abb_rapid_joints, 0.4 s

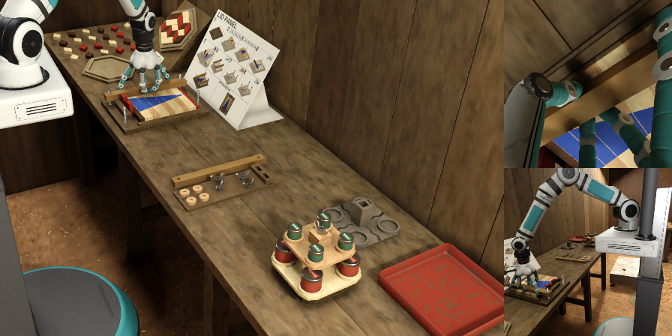R joints -38 53 92 0 34 125, 514 356 857, 1 2 -100, 5 -100 -1, 24, tips 0 -23 146, 95 -31 143, 11 15 146, -11 15 146, -89 -29 145. Torso joints 772. Base. Camera -96 -1494 1827, 41 72 -56, 88 -47 5
MoveAbsJ [-37.9,53.2,91.9,0.4,33.5,124.6], vmax, fine, tool0;
g_MoveTo 24.2;
Set_thumb [0.0,-22.7,146.2];
Set_index [94.6,-30.6,143.2];
Set_middle [11.4,15.0,146.0];
Set_ring [-11.5,14.9,145.9];
Set_little [-89.5,-29.1,145.2];
Set_torso [771.9];
Set_base [0.0,0.0,0.0];

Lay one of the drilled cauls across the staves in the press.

MoveAbsJ [-38.0,53.2,91.9,0.3,33.5,124.7], vmax, fine, tool0;
g_MoveTo 35.2;
Set_thumb [0.0,-28.2,145.7];
Set_index [95.0,-30.7,143.0];
Set_middle [15.6,19.8,145.7];
Set_ring [-15.8,19.8,145.5];
Set_little [-89.9,-29.6,145.0];
Set_base [0.0,-0.2,0.0];
